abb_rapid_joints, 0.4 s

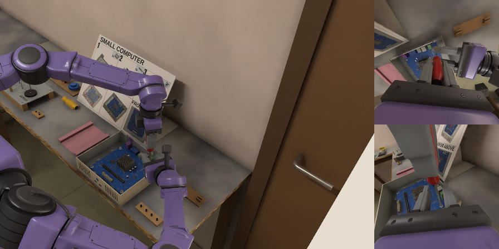R joints 55 60 97 100 151 25 -103, 543 -111 89, 40 86 -31, 91 -42 0, 32. L joints 101 -13 70 48 83 97 -4, 543 -112 160, 0 1 -100, -54 -84 -1, 24. Torso joints 755. Base. Camera -56 -701 974, 60 45 -66, 65 -75 8
T_ROB_R: MoveAbsJ [55.2,59.8,97.3,99.8,151.1,24.9,-102.6], vmax, fine, tool0;
T_ROB_R: g_MoveTo 31.7;
T_ROB_L: MoveAbsJ [100.8,-13.4,69.6,48.2,83.4,97.0,-4.3], vmax, fine, tool0;
T_ROB_L: g_MoveTo 23.7;
Set_torso [754.7];
Set_base [0.0,0.0,0.0];

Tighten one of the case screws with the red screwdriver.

T_ROB_L: MoveAbsJ [101.0,-12.4,69.5,49.5,84.8,96.0,-66.8], vmax, fine, tool0;
T_ROB_L: g_MoveTo 12.5;
Set_base [0.2,0.0,0.0];
